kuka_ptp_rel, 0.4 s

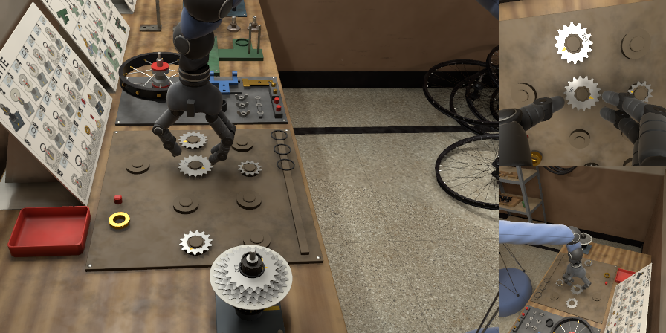R joints -9 114 -10 99 -67 20 -26, 556 -790 48, 1 0 -100, -64 77 -1, 61, tips 0 -42 168, 15 41 170, -15 41 170. Torso joints 586. Base. Camera 1137 -88 728, -58 -53 -62, -70 71 4

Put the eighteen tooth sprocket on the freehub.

PTP_REL {A1 -0.76, A2 -0.75, A3 -0.20, A4 -0.20, A5 0.75, A6 -0.85, A7 -0.12}
GRIP(60.5)
